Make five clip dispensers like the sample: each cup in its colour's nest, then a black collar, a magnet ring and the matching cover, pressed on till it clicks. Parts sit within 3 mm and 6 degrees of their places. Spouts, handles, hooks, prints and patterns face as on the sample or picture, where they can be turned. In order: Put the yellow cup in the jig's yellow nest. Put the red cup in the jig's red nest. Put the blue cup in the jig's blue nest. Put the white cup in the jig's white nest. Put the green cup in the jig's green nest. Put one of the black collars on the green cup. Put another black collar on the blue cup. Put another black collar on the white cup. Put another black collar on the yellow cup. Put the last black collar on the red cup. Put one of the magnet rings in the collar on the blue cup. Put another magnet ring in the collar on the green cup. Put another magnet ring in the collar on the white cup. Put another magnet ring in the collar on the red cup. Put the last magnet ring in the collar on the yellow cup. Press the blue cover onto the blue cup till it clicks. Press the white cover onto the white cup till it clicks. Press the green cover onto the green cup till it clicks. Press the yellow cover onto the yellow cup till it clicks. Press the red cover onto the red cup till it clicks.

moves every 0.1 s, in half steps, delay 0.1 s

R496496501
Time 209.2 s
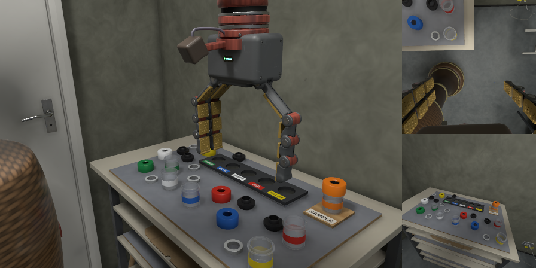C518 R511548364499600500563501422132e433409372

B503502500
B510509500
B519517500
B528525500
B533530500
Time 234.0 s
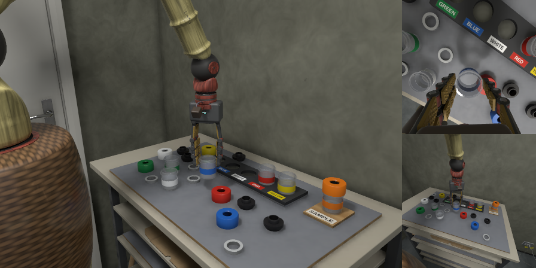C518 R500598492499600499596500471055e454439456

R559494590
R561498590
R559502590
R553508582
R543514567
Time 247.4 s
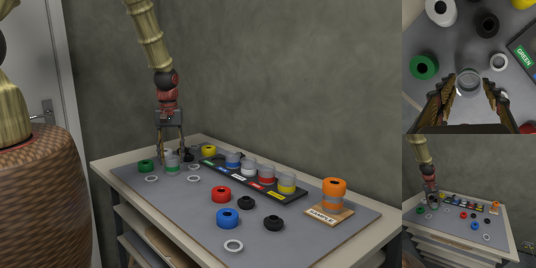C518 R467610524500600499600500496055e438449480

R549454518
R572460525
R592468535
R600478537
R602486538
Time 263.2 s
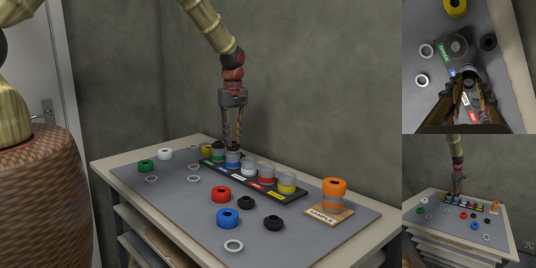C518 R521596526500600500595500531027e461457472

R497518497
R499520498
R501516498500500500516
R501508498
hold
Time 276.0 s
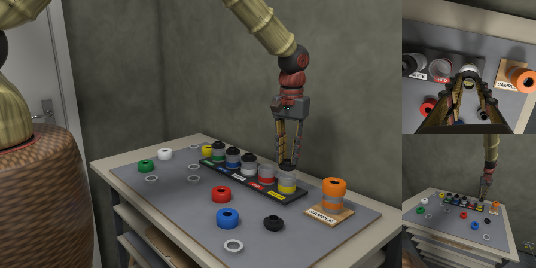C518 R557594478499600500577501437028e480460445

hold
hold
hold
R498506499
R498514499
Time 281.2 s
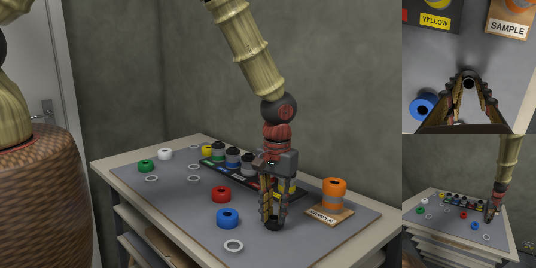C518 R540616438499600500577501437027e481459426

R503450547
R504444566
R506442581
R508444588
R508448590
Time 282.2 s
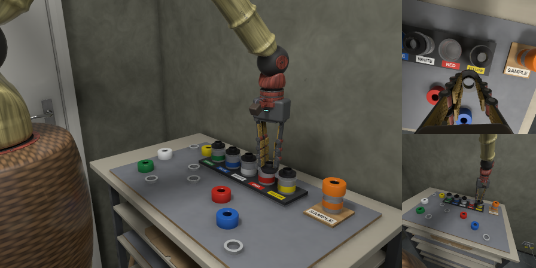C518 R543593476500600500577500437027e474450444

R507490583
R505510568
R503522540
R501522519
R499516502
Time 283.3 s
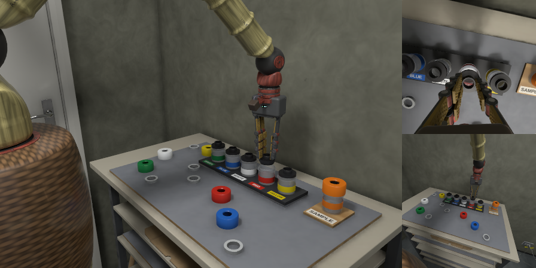C518 R545596494500600500577500437027e474458454

R497522497
R499518498501500498516
R499510498
R496504499
hold
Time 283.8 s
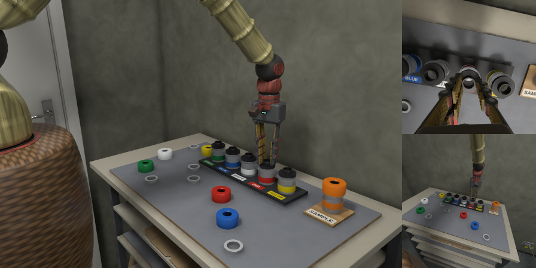C518 R545601494500600500577500437027e475461455

hold
hold
hold
hold
hold
R496476499
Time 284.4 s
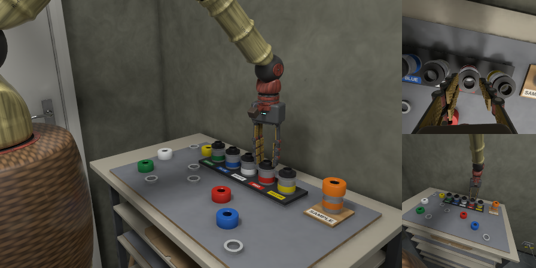C518 R545601494500600500577500437044e475461455

R492452500500500500517
R472428504
R444426507
R413448514
R393482519
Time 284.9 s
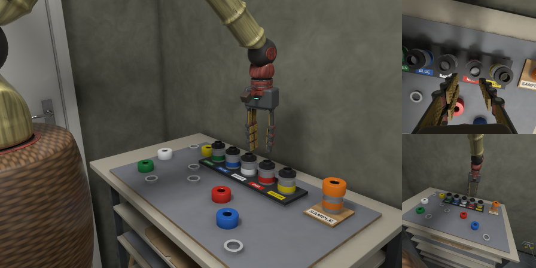C518 R538588495501600500577500437044e470451454

R384514521
R388526522
R388532522
R386532519
R385530517501500502500
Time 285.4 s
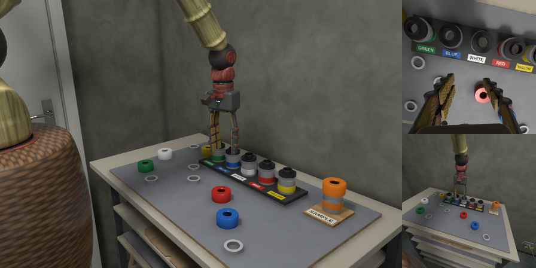C518 R510593500501600500577499437061e457442458

R387530517
R389530518
R389532518
R389530518
R387530517
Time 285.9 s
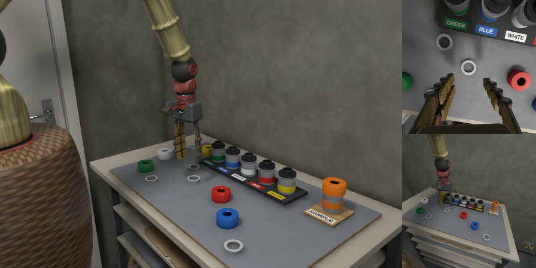C518 R481601504501600500577499436061e446440465

R387532517
R393532517
R407532513
R428530511
R453528505
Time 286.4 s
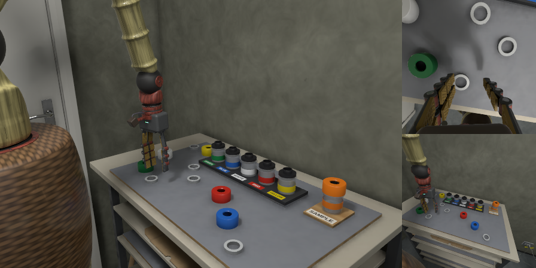C518 R455610509501600500577499437061e433443474

R477520502
R492510500
hold
hold
hold
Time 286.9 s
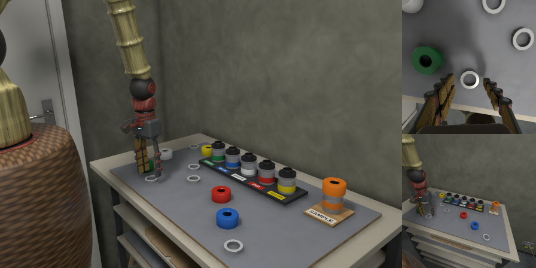C518 R450614509500600500577500436061e431446477

hold
hold
R501496496
hold
hold
R499498496
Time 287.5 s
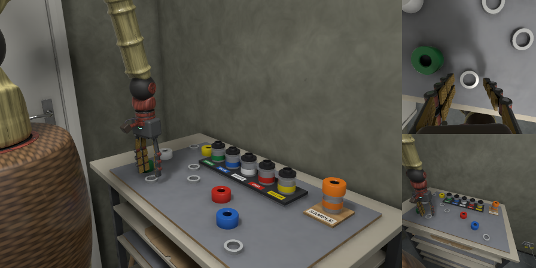C518 R450614509500600500577500437061e431446477

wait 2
R501514496
R501530496500500500476
R499530496
R502516501
hold
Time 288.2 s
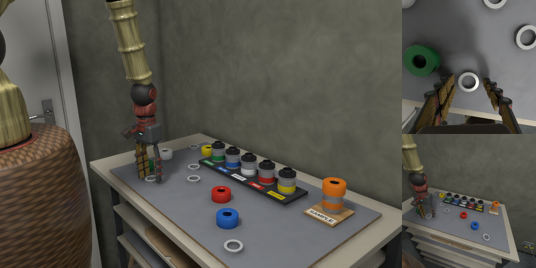C518 R450619509500600499577500436060e433450479

R499498496
hold
hold
hold
R501496498500500500492
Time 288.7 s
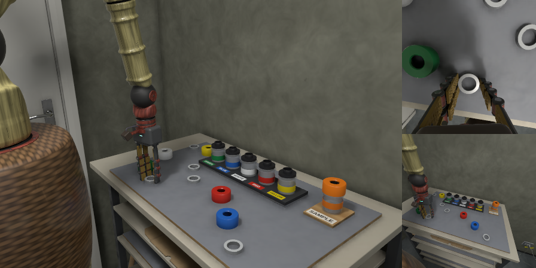C518 R450620509500600500577500436043e433451479

hold
R499496498
hold
hold
R518488501
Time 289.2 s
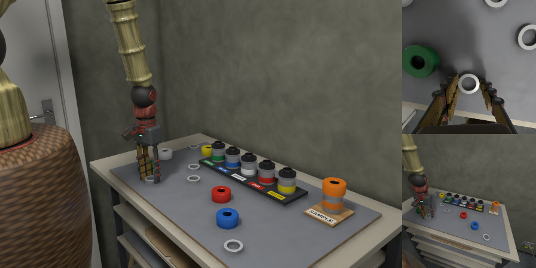C518 R450620509500600500577500436043e433451480

R542478506
R571464514
R591458516
R605450520
R607450520
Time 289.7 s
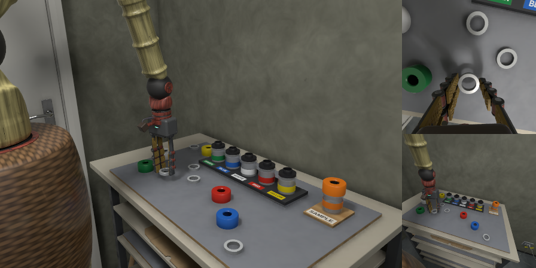C518 R465614512499600500577500437043e438449476

R608448521
R608448521
R608448521
R608448521
R608452521
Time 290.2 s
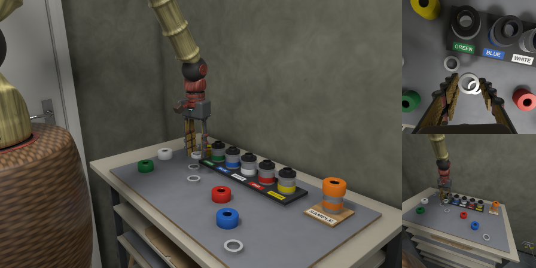C518 R493601519499600500577500437043e449448472

R607456520
R597466517
R583476516
R562492509
R540502505
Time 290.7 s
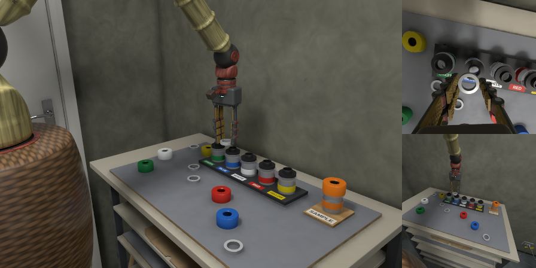C518 R517594525499600500577500436043e458453471

R516506501
R504502499
hold
hold
R501506498
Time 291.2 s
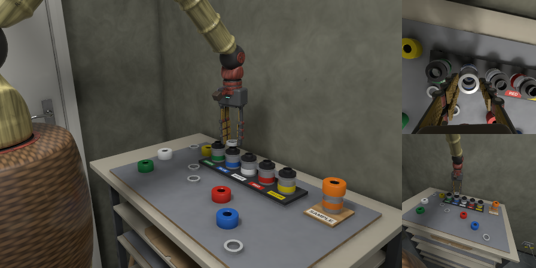C518 R521595526500600500577500437043e461456471

R501516498
R499524498
R499522498500500500517
R497516495
R499506496
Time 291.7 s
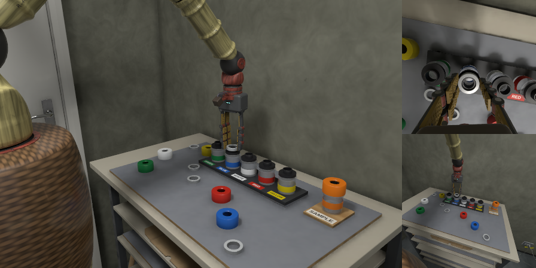C518 R521600526499600499577500437043e462460472

hold
hold
hold
R499498498
Re508506509
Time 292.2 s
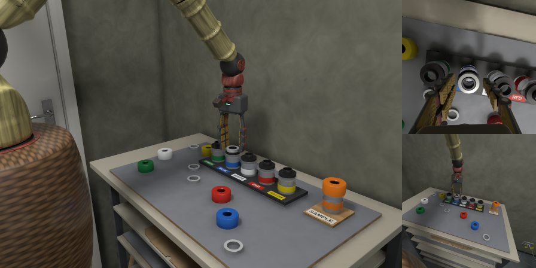C518 R521601526500600500577500437060e462461473

hold
hold
hold
R498476499
R494454505
R485430523
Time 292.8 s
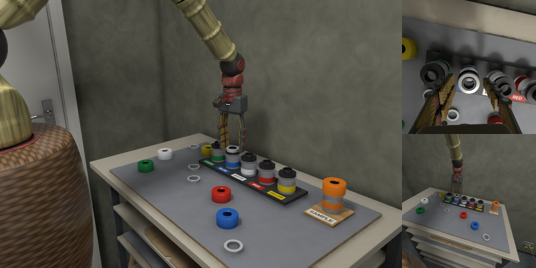C518 R521600526499600499577500437060e462460473

R469428543
R454450572
R445482590500500500500
R441514595
R443528596
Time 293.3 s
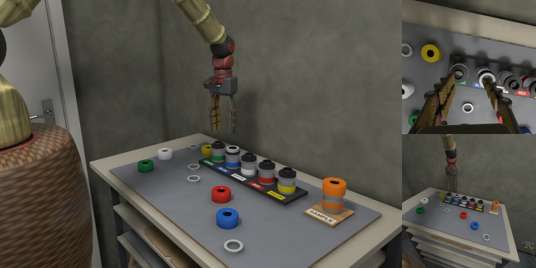C518 R513588539500600500577500437060e455454478

R444536592
R444540588
R444542588
R444546588
R446550586
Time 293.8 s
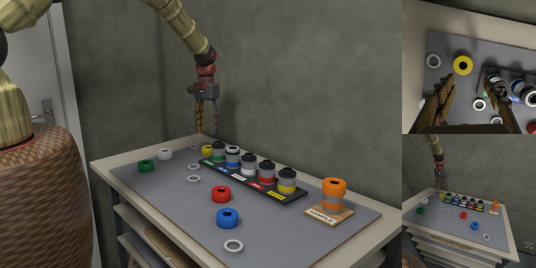C518 R498597563500600499577499437060e448467492

R450552581
R457550569
R466544553
R479534529
R490524512
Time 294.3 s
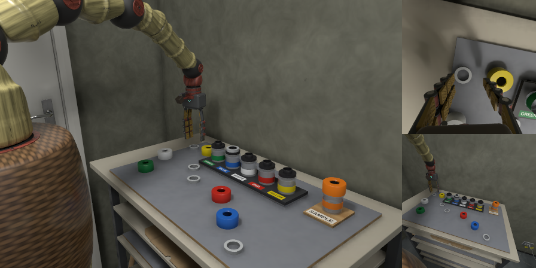C518 R486611583500600499577499437060e442487503

R498510499
hold
R499496496
hold
hold
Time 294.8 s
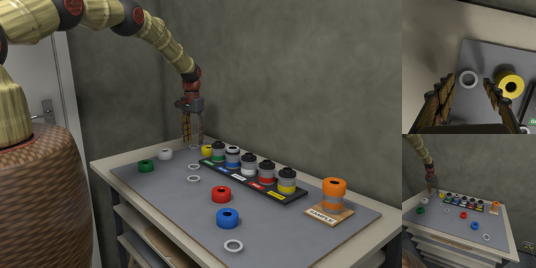C518 R485615585500600499577500437060e442491504

R499512498
R499528498502500501476
R497530495
R499514496
hold
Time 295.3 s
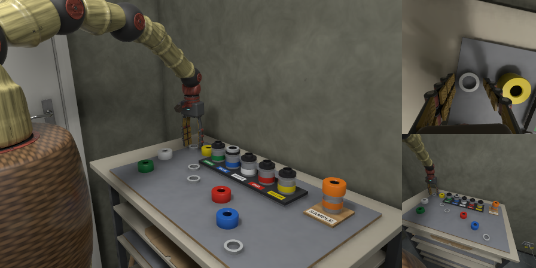C518 R485620585500600500577500437060e442495504

hold
R499494498
hold
hold
hold
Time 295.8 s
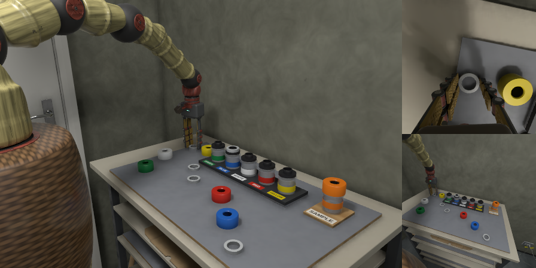C518 R485620585500600500577500437043e442496504

R499498496500500500492
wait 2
R501478490
R505458483
R518434466
R527428441
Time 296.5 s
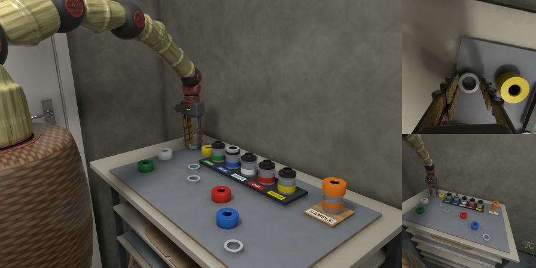C518 R485617584500600500577500437043e442491504

R539428424
R543436415
R547444409
R547450409
R547454409
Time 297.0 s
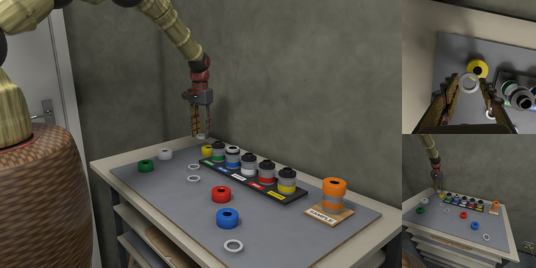C518 R495601567500600501577501437043e447470493

R547460409
R543468415
R536478425
R526494445
R516508465498500499500
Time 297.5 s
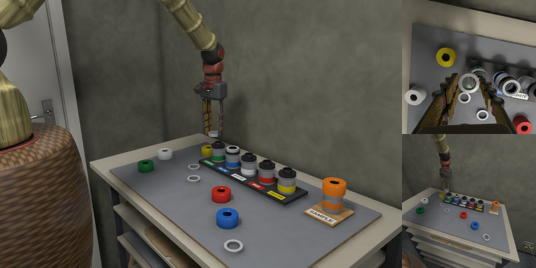C518 R507593546499600501577501437043e453458481

R507508483
R502504494
hold
hold
hold
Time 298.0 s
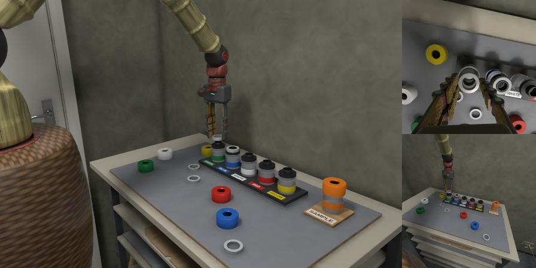C518 R509595542500600500577500437043e454458480

R499496496
R499498496
R499506496
R499514496
R499520496
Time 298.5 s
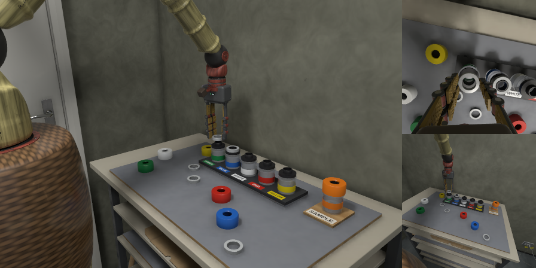C518 R509596542500600500577500436043e455458480

R499520498500500500517
R499516498
R499508498
hold
hold
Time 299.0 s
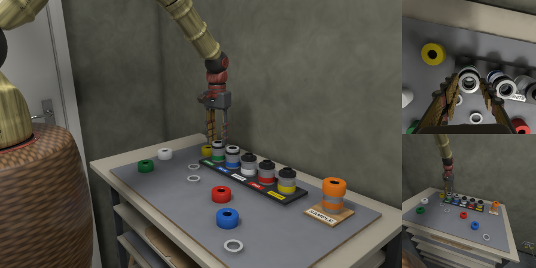C518 R509601542499600500577500436043e455462481

hold
hold
hold
hold
hold
R499478496
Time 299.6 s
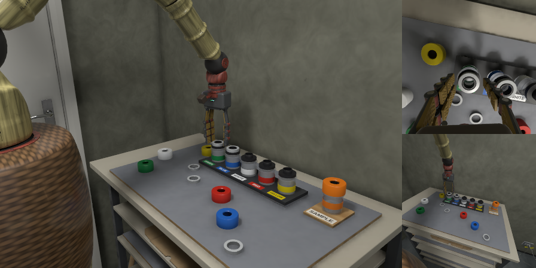C518 R509601541500600500577500436060e456462481

R493462494
R475454486
R448468477
R434502470
R430538469500500500500
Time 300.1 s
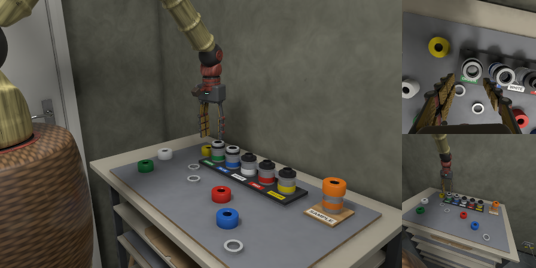C518 R502594539500600500577500436060e452454479

R432564470
R442566477
R454562478
R466556482
R481538488
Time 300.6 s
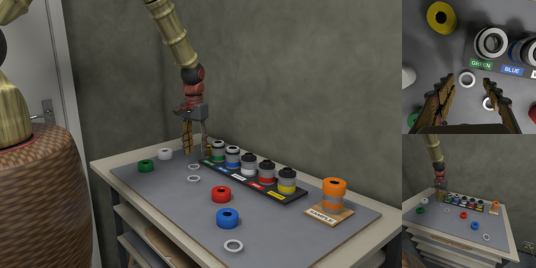C518 R488609533500600500577500436060e448456481

R490524493
R497508497
hold
R501496498
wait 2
R501514496
